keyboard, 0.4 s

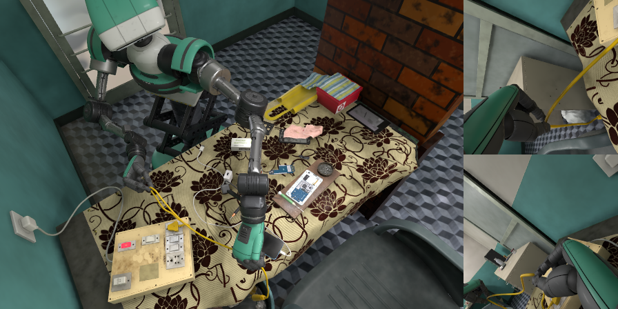R -312 757 428, 79 1 -62, -62 -1 -79, 0, tips 16 41 124, 17 52 126, 6 45 63, -10 43 56, -22 42 51. L 15 752 193, 39 88 -28, 59 0 81, 0, tips 16 -38 126, 17 -54 126, 6 -45 62, -10 -43 56, -22 -42 51. Camera 937, -6 81 58, 100 7 0

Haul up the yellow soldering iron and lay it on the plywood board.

R> d12 r12 s11 i1 q1 L> d7 r53 w1 k3 l3
